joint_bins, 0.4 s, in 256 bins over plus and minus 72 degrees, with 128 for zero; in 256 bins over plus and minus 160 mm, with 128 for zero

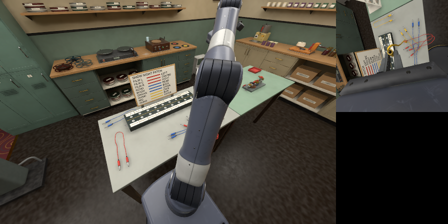R joints 50 30 35 0 88 40, 429 -438 538, 30 -35 -89, -95 -5 -30, 13. Torso joints 584. Base. Head -31 45. Camera 10 110 762, 60 -37 -71, -52 -85 0

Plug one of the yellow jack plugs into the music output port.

128 128 128 128 128 128 1 128 128 128 128 128 128
